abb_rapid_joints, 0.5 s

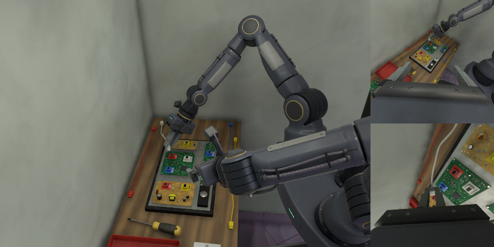R joints 59 42 41 106 -49 13 -106, 529 -333 908, 56 26 -79, -74 -28 -62, 14. L joints -9 11 -5 107 38 57 93, 429 62 1166, 14 -78 -61, -96 -27 13, 110. Torso joints 565. Base. Camera 534 679 1778, -6 -79 -61, -99 12 -5
T_ROB_R: MoveAbsJ [59.2,42.2,41.2,106.0,-49.3,12.5,-105.5], vmax, fine, tool0;
T_ROB_R: g_MoveTo 13.9;
T_ROB_L: MoveAbsJ [-9.5,10.5,-4.6,107.1,38.4,56.9,92.6], vmax, fine, tool0;
T_ROB_L: g_MoveTo 110.0;
Set_torso [565.3];
Set_base [0.0,0.0,0.0];

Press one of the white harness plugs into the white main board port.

T_ROB_R: MoveAbsJ [38.6,27.9,8.9,120.6,-51.3,-14.6,-113.6], vmax, fine, tool0;
T_ROB_R: g_MoveTo 0.0;
T_ROB_L: MoveAbsJ [-9.5,10.5,-4.6,107.1,38.4,56.8,92.6], vmax, fine, tool0;
Set_base [-0.2,0.2,0.0];
